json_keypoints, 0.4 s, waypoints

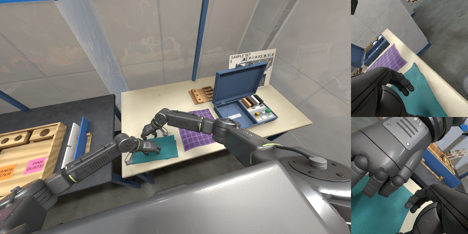R 457 52 885, 0 0 -100, 2 100 0, 43, tips 13 11 105, 20 67 105, 5 67 105, -8 34 55, -18 33 50. L 359 53 883, 0 0 -100, 2 100 0, 42, tips 13 -12 105, 20 -67 105, 6 -67 105, -9 -34 55, -18 -33 50. Base. Head -15 55. Camera 124 -17 1541, 55 -14 -82, -25 -97 0
{"right": {"points": [456.3, 51.9, 1005.1, 456.1, 20.6, 885.1, 457.5, 83.4, 885.2], "thumb": [12.8, 11.5, 104.6], "index": [19.7, 66.9, 105.5], "middle": [5.3, 67.1, 105.4], "ring": [-8.0, 34.0, 55.0], "little": [-17.7, 32.7, 49.9]}, "left": {"points": [359.4, 53.1, 1003.4, 360.0, 84.3, 883.5, 358.6, 22.2, 883.4], "thumb": [12.7, -12.0, 104.8], "index": [19.6, -66.7, 105.4], "middle": [5.8, -66.7, 105.2], "ring": [-8.7, -33.5, 55.3], "little": [-18.0, -32.5, 49.9]}, "base": [0.0, 0.0, 0.000], "head": [-0.254, 0.959]}

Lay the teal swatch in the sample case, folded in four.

{"right": {"points": [455.6, 47.0, 953.4, 453.2, 15.5, 833.3, 457.9, 78.5, 833.4], "thumb": [12.7, 11.6, 104.6], "index": [20.3, 66.2, 105.4], "middle": [4.9, 67.9, 104.8], "ring": [-8.1, 34.0, 54.7], "little": [-17.1, 32.9, 49.4]}, "left": {"points": [352.4, 53.9, 951.7, 355.3, 84.8, 831.6, 350.5, 22.6, 831.7], "thumb": [12.7, -11.3, 104.9], "index": [20.0, -67.3, 105.3], "ring": [-8.7, -33.5, 55.4], "little": [-17.7, -32.5, 50.0]}, "base": [-0.1, 0.1, 0.000]}
